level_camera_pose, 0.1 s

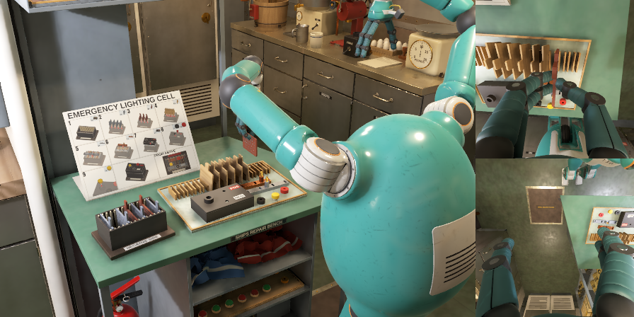R 434 386 1538, 0 100 0, -84 0 -55, 126, tips 0 -75 146, 12 74 147, -12 74 147. L 31 678 1546, -4 100 -3, 87 5 49, 0, tips 0 8 145, 12 -8 147, -12 -8 147. Base. Camera 843, -1 45 89, 100 1 0
R609596634500600500416500445126t500500500i500500500m500500500 L508669636496600497587505549000t500500500i500500500m500500500 B500500500

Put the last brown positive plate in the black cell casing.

R608597634 L503664631496600497587505550000t500481489i500516492m500516493
